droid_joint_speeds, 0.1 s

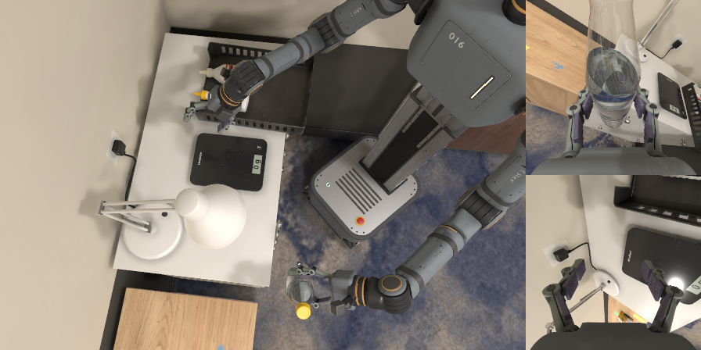R joints 9 25 108 9 -85 -45, 564 -368 1092, 52 -25 -82, -61 57 -56, 92. L joints 15 9 89 55 -60 -22, 640 127 1092, 63 -62 -46, -44 -78 45, 57. Torso joints 906. Camera 721 95 2077, -19 -23 -95, -78 62 0

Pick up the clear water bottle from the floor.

[0.24, 0.16, -0.29, 0.59, -0.52, 0.07, 0.13, 0.24, -0.40, -0.30, -0.32, 0.07, -0.76, 0.51, 0.000]
